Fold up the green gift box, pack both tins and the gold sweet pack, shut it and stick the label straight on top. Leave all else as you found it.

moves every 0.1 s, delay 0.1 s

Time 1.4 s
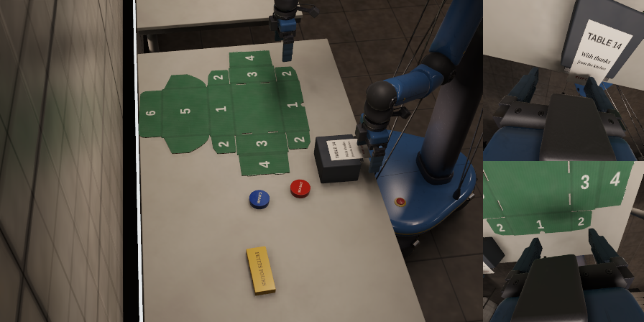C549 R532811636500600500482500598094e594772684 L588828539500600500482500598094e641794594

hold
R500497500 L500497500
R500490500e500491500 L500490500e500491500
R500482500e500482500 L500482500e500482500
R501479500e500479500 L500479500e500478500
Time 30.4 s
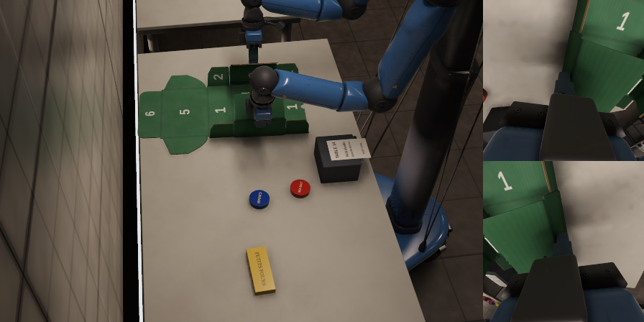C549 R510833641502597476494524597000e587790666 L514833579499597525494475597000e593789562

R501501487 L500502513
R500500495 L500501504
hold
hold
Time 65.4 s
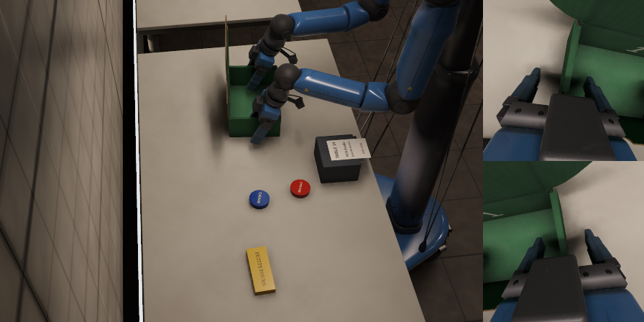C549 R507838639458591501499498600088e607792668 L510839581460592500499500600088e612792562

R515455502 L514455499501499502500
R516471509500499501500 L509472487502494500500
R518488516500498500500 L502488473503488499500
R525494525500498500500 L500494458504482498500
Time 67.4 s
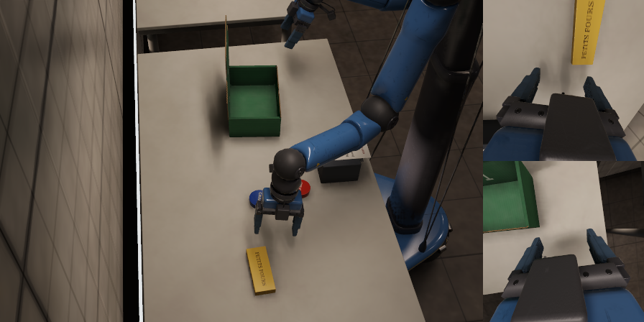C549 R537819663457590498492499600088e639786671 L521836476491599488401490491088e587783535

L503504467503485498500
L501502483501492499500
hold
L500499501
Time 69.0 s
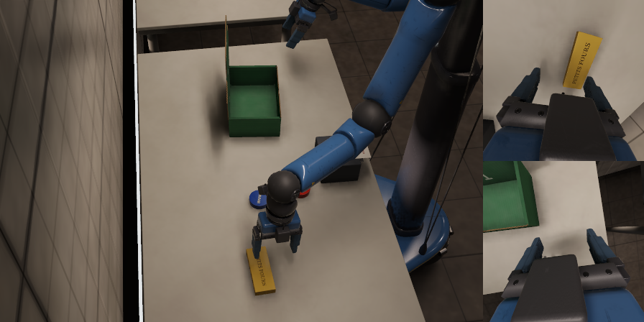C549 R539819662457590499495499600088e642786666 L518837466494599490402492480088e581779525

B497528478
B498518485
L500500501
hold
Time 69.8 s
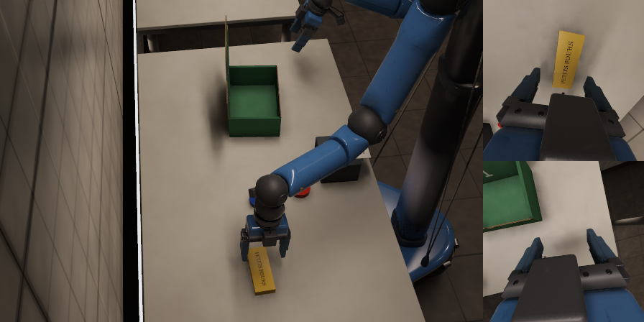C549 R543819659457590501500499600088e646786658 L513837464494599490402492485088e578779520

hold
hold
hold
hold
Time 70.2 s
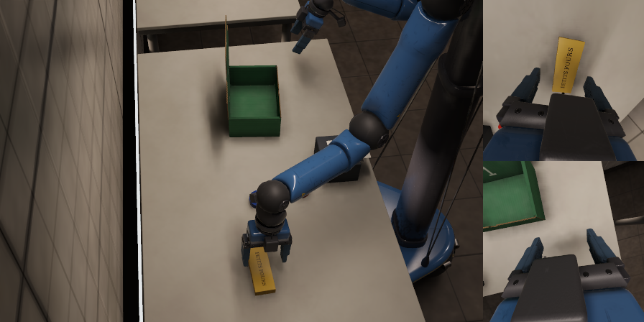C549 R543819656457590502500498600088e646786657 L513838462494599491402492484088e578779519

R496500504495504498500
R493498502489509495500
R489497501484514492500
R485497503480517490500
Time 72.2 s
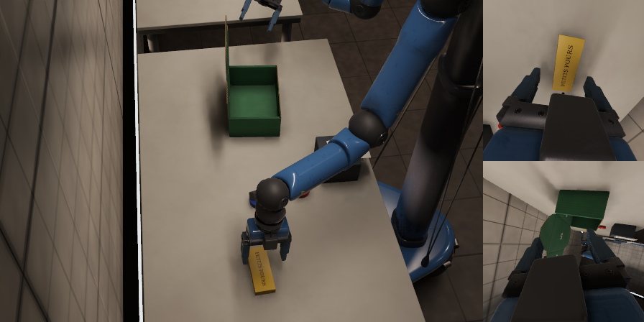C549 R509809668459546421590532472088e598790668 L513837463494599491402492484088e578779519

R480494508478519490500
R481494508479518490500
R485495507483515492500
R489496506487511494500
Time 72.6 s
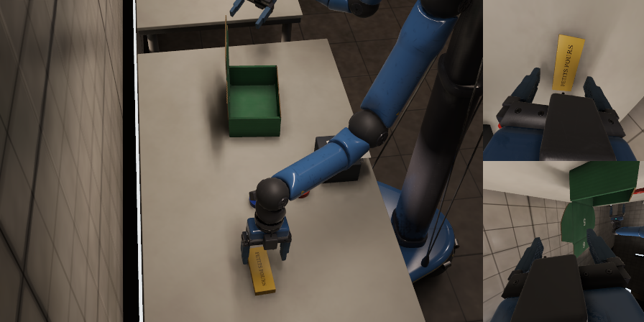C549 R500807671444529423582506443088e598790669 L513837463494599490402492484088e578779519

R494498503493506497500
hold
hold
hold
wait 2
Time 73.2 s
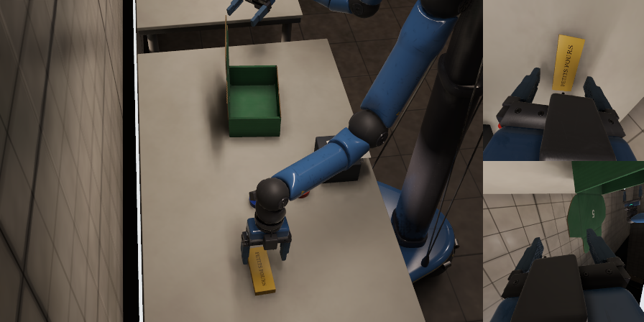C549 R499807672440526424579500438088e598790669 L513837463494599490402492484088e578779519

R500499499
hold
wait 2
L499508496500500499481
L497516493500499499500
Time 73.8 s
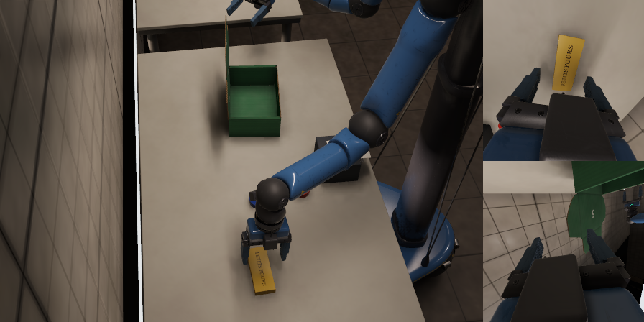C549 R499806672440526424579500438088e598790669 L513838462494599490402492484088e578779519

L497520494
L498520496
L500516499
L500511500
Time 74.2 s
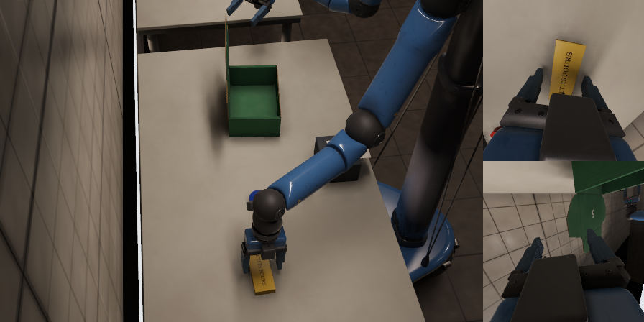C549 R499806672440526424579500438088e598790669 L512847460495599491402493483069e576777517

L500506500499500500500
hold
hold
hold
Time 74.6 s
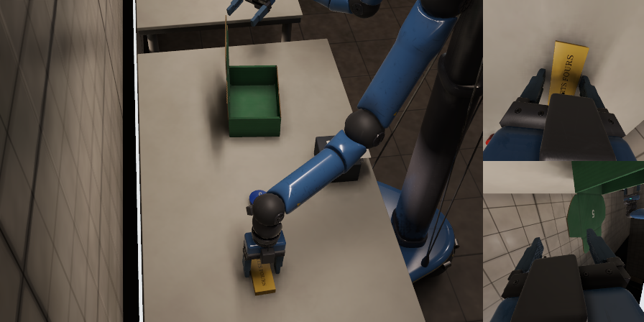C549 R499806672440526424579500438088e598790669 L512849460495599490402493484069e575777517

hold
hold
L501499499
L502499499
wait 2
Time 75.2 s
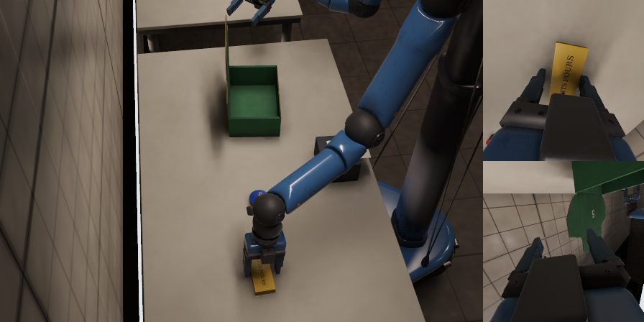C549 R499806672440526424579500438088e598790669 L512849460495599490402493484069e576777517

hold
L500500500500500500497
hold
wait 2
L500499500500500500497
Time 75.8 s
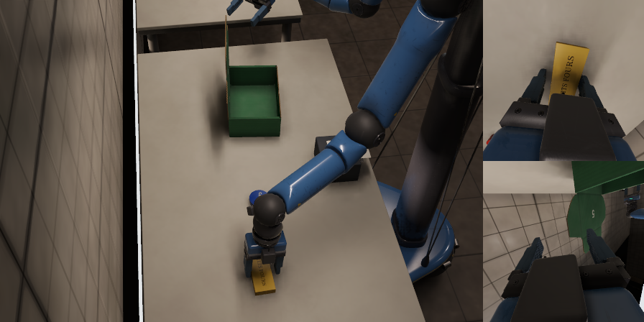C549 R499806672440526424579500438088e598790669 L512849460495599490402493484066e576777517

hold
L500500500500500500497
L500500500
L500500500500500500497
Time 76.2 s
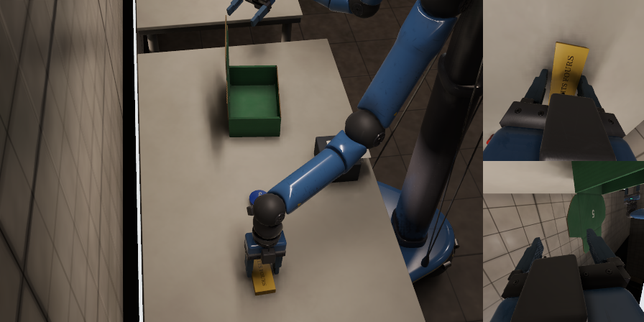C549 R499806672440526424579500438088e598790669 L512849460495599490402493484060e576777517

hold
L500500500500500500497
hold
L500499500500500500497
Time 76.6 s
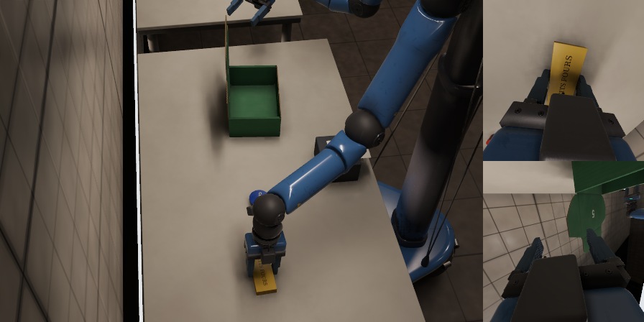C549 R499806672440526424579500438088e598790669 L512849460495599490402493484054e575777517

hold
L500499500500500500497
hold
L501496500
L501490500500500500497
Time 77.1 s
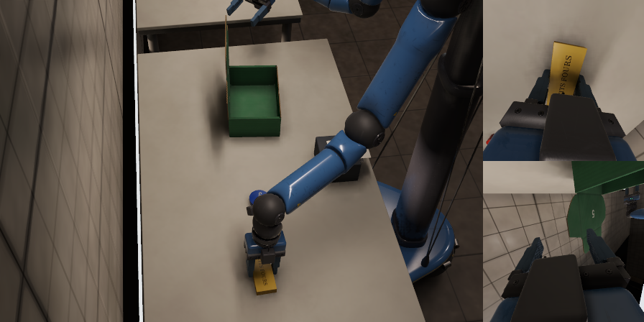C549 R499806672440526424579500438088e598790669 L512848460495599490402493484052e576777517

L500483500
L500476500
L500475512
L501482535500501500500
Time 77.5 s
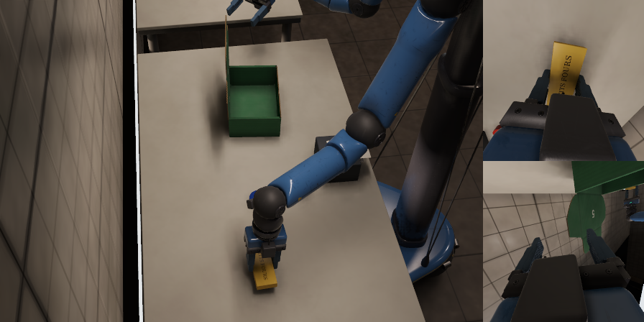C549 R499806672440526424579500438088e598790669 L512839462495599490402493483051e577778518

L501488553500502501500
L501490559500502501500
R501500501 L501490560500502501500
L501490559
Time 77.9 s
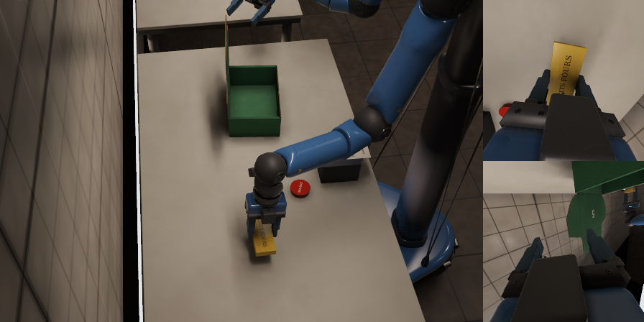C549 R499806672440526424579500438088e598790669 L512834486493599489401492487051e585786532

L501490559501502501500
L501491558501502501500
L501491558501502501500
L501490559
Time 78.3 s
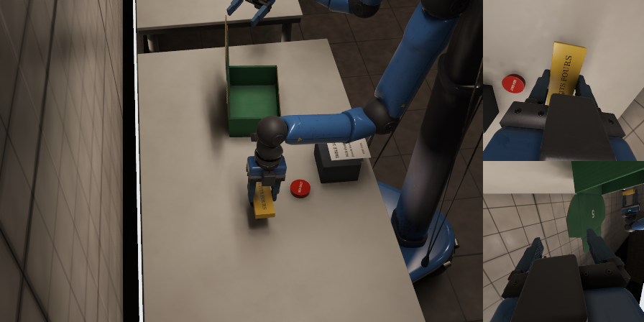C549 R499806672440526424579500438088e598790669 L513829512491599490401490489051e592789542

L501490560500502501500
L501490559
L501490559501502501500
L500491559501502501500
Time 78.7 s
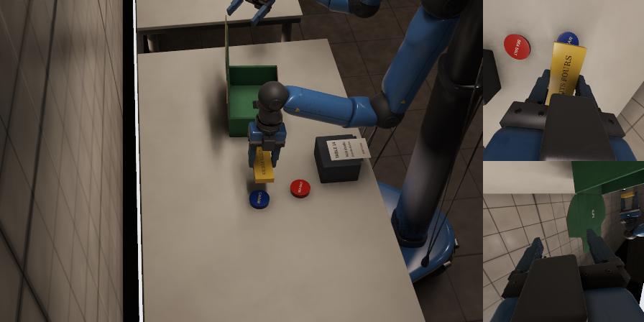C549 R499806672440526424579500438088e598790669 L514825538489599490401488492051e596790548

L500493559501502501500
L500494559501502501500
L501496560
L501499561500502501500
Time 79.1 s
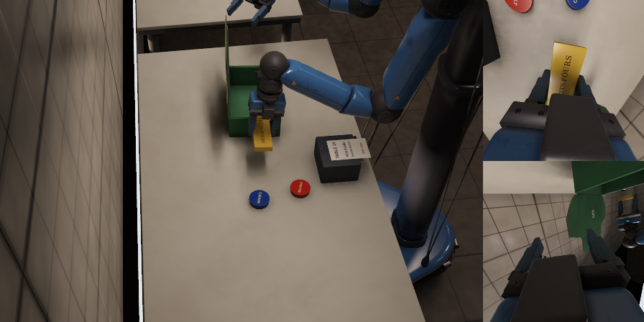C549 R499806672440526424579500438088e598790669 L514822563488599490401487494051e595790553

L500501561
L500501560501502501500
L501501560501502501500
L501502561501502501500
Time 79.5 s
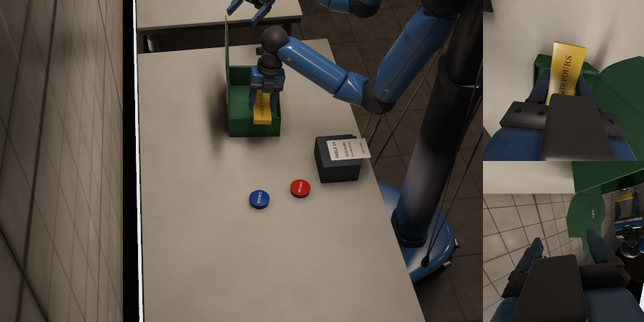C549 R499806672440526424579500438088e598790669 L515823590486599490401486498051e591788561

L500502555501502501500
L500501544
L500500530
L500500514500501500500
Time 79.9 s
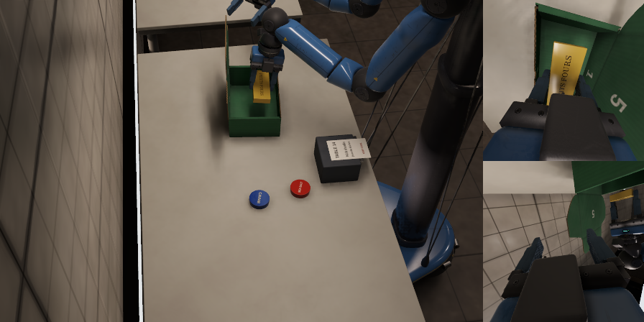C549 R499807672440526424579500438088e598790669 L515823609485598491401485499051e586785569

hold
L500500499501500500500
hold
hold
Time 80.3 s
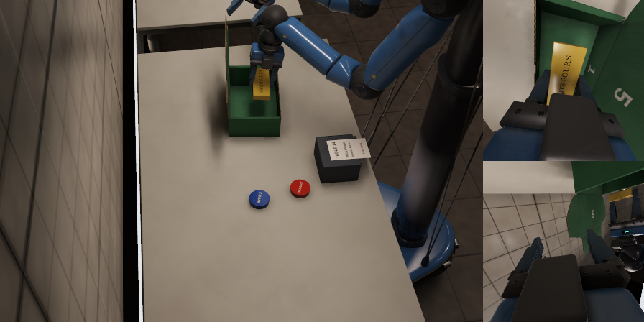C549 R499806672440526424579500438088e598790669 L515823610485598491401485500051e586785569

L500513501500500497500
L500526501500499494500
L500531501500499494500
L500531501500500496500
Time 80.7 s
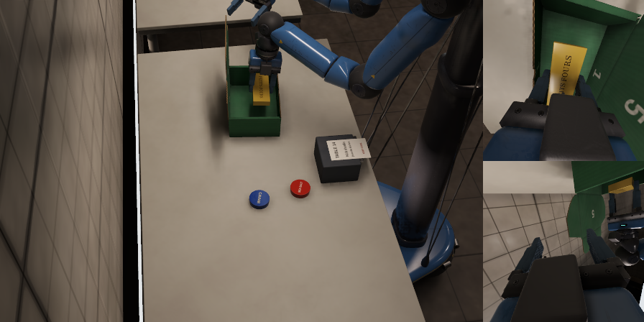C549 R499806672440526424579500438088e598790669 L515833610492599491400492499051e584784570

L500530500
L500529500
L501524500
L501517500
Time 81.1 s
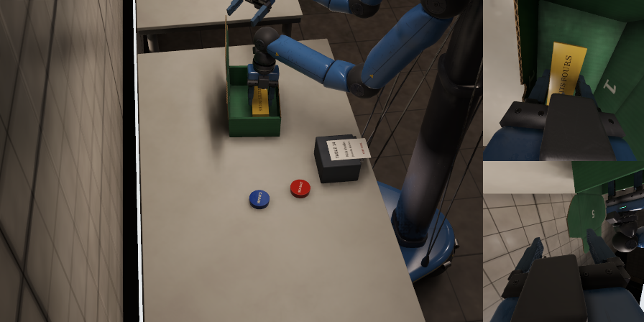C549 R499806672440526424579500438088e598790669 L515846610493599491400493499051e584784570

L501509500
hold
hold
hold
L500499500500499500513
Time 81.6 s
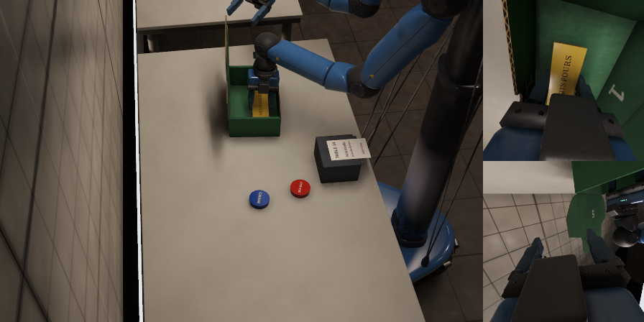C549 R499806672440526424579500438088e598790669 L515848610493599491400493499051e584784570

hold
L500500500500500500500
hold
hold
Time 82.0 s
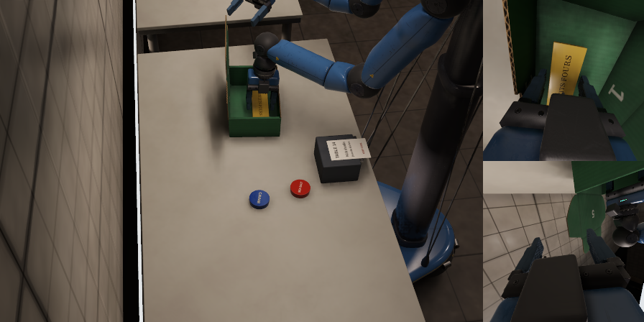C549 R499806672440526424579500438088e598790669 L515848610493599491400493499064e584784570

hold
L500494499
L500484500
L500473500500500501500
L500464500500500502500
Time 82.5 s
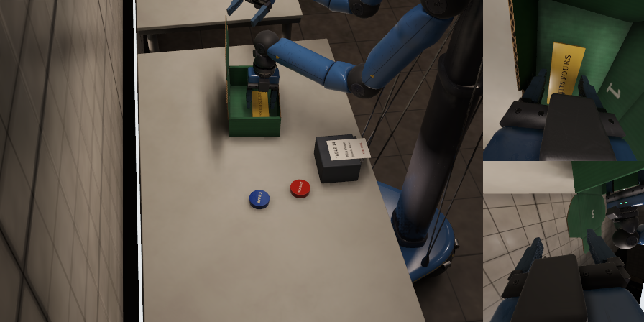C549 R499806672440526424579500438088e598790669 L515843610493599491400493499064e585784570

L499458500500500504500
L498456500500500506500
L499466487499505505500
L500484464498515502500
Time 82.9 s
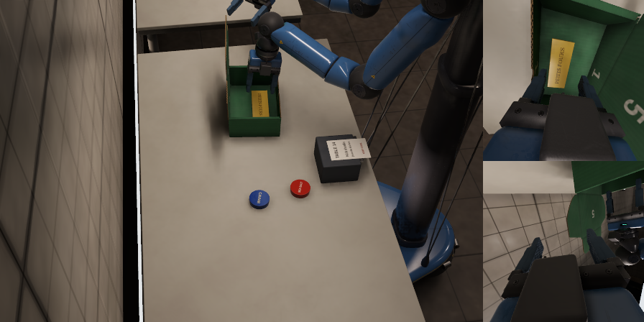C549 R499806672440526424579500438088e598790669 L514825610486599491401486500064e586785569

L500496447497521499500
L500499443496523499500
L500499443496523499500
L500499443496522499500
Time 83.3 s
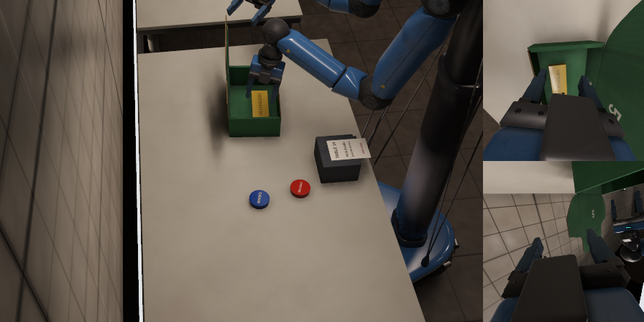C549 R499806672440526424579500438088e598790669 L514823587483598492406486531064e594789558

L501500444496522499500
L501502445496523499500
L500505445496523499500
L500508445496522499500
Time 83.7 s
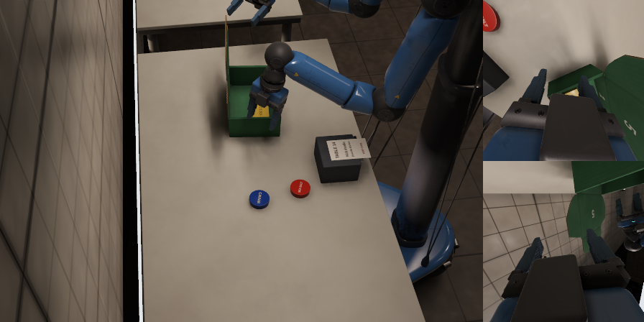C549 R499806672440526424579500438088e598790669 L514823563482598493422490562064e600791551

L500512445496522498500
L500516446496522499500
L500519447496521499500
L500520448496521499500
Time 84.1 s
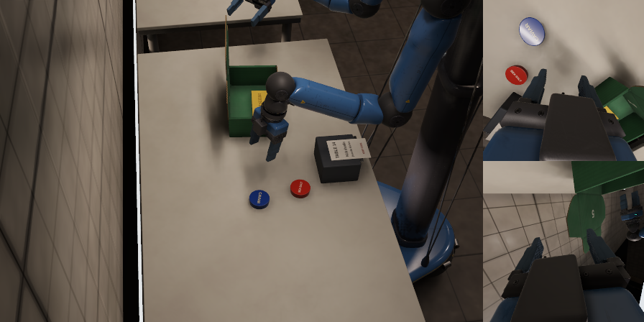C549 R499806672440526424579500438088e598790669 L514829539482598495447495584064e602791548

L500518453496519499500
L500514463497515499500
L500509477498510500500
L500504490
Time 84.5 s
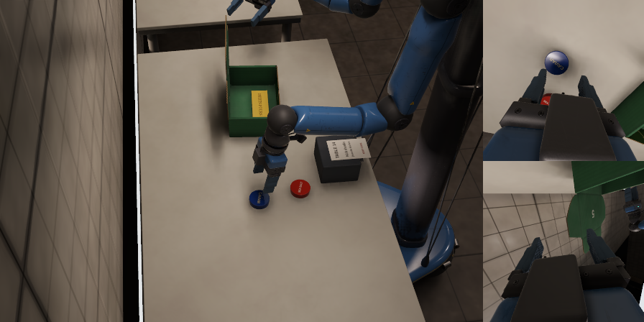C549 R499806672440526424579500438088e598790669 L514836520482598495470499595064e601791545

hold
hold
hold
hold
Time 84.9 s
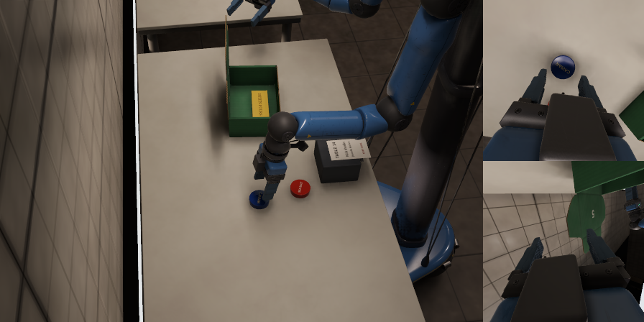C549 R499806672440526424579500438088e598790669 L514837519481598495472500596064e601791545

L495508498500500499511
L492517496
L492521496
L495522497
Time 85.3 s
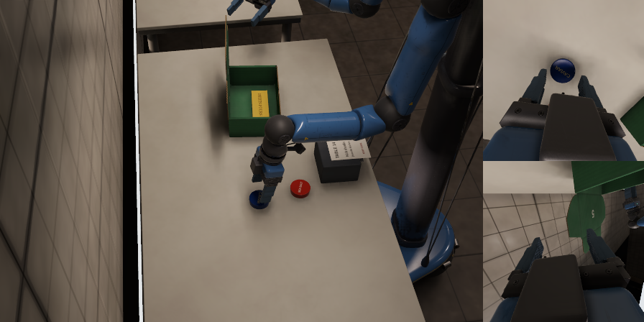C549 R499806672440526424579500438088e598790669 L512842518482598495472500596064e598790544

L498518499
L500513500
L501506500
L501502500
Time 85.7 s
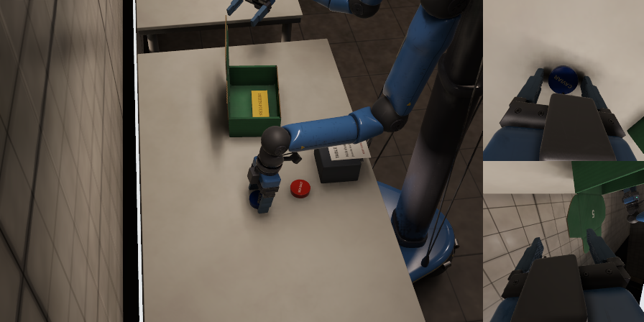C549 R499806672440526424579500438088e598790669 L511849517482598495472500596075e598790544

hold
hold
L500499500500500500494
hold
hold
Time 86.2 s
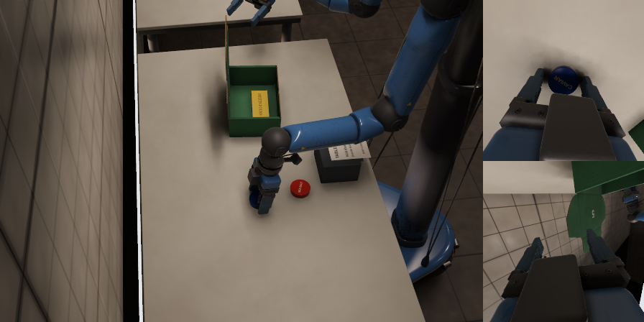C549 R499806672440526424579500438088e598790669 L511849517482598495472500596075e598790544

hold
L500500500500500500494
hold
L500500500500500500494
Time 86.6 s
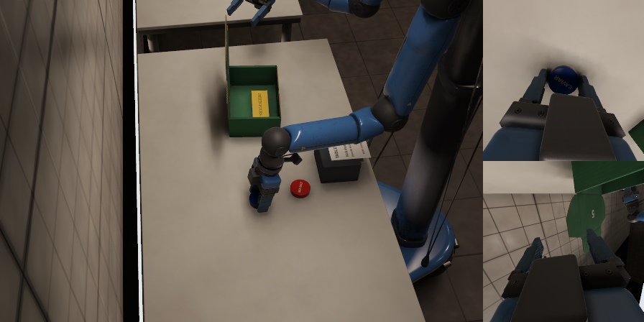C549 R499806672440526424579500438088e598790669 L511849517482598495472500596063e598790544

hold
L500500500500500500494
hold
L500498500
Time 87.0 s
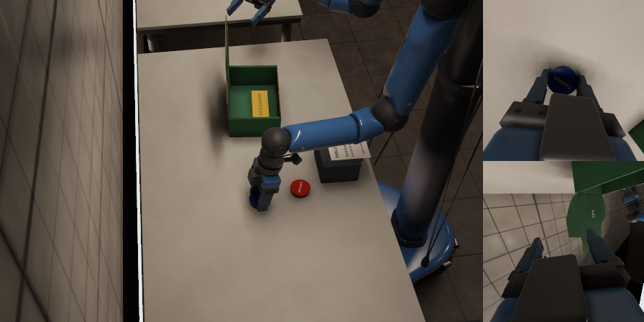C549 R499806672440526424579500438088e598790669 L511849517482598495472500596056e598790544

L500493500
L500486500500500500494
L500478500
L500473504
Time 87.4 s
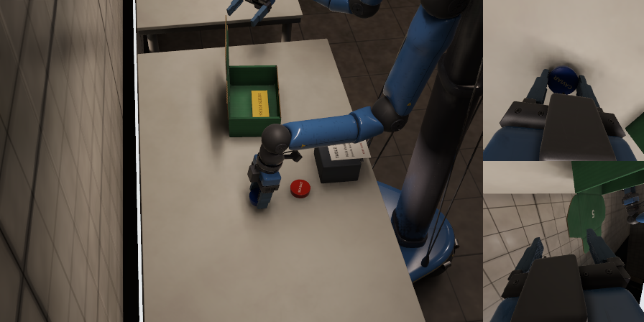C549 R499806672440526424579500438088e598790669 L511843517482598495472500596056e598790544

L499472523499502500500
L498473543499504501500
L497473552499505501500
L497473554500505501500
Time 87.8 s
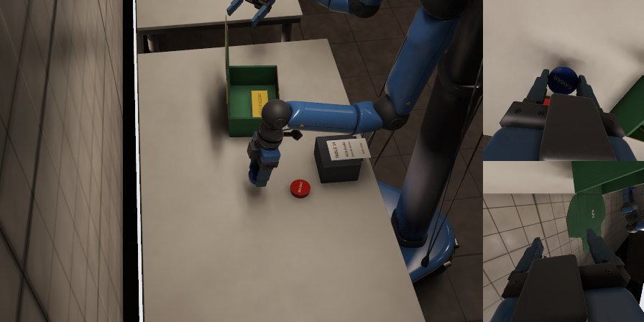C549 R499806672440526424579500438088e598790669 L510831533481598494477501597056e599791547

L496475554500505501500
L496478554500505501500
L495482556500505502500
L494488558500506502500
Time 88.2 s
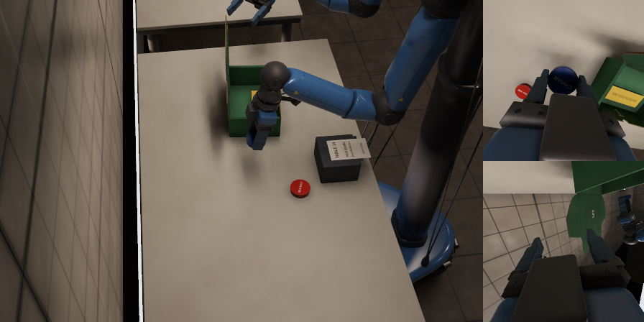C549 R499806672440526424579500438088e598790669 L508821557478597495484502599056e596790551

L494495559501506502500
L494501559501506502500
L493506559501506502500
L492508557501506502500
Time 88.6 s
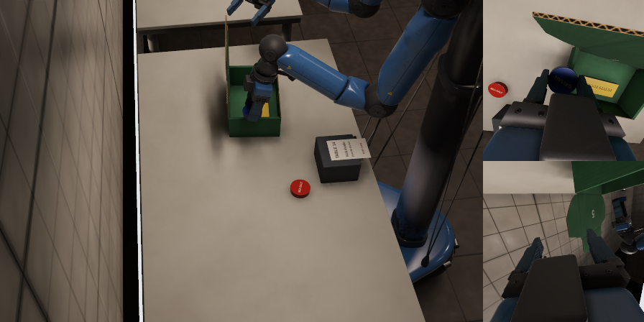C549 R499806672440526424579500438088e598790669 L506821583475597497493501600056e592789558

L494507548501505502500
L495505535501504502500
L497503518
L500501505
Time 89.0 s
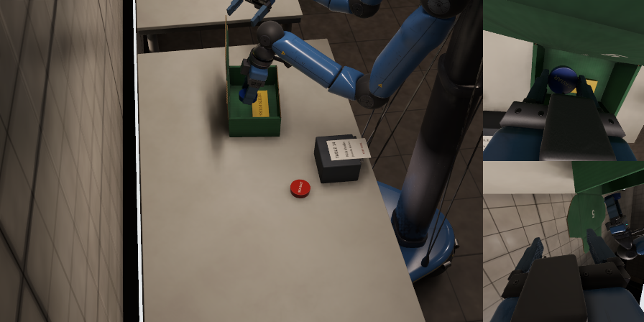C549 R499807672440526424579500438088e598790669 L504824599473596499498501600056e588787563

hold
hold
L494512499500500497500
L489525500500500494500
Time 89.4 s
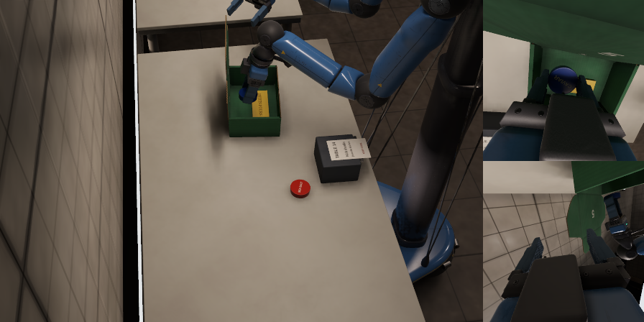C549 R499806672440526424579500438088e598790669 L503826599474597499499500600056e587787563

L489530500500500494500
L492531499500500496500
L496530499501500498500
L500529500
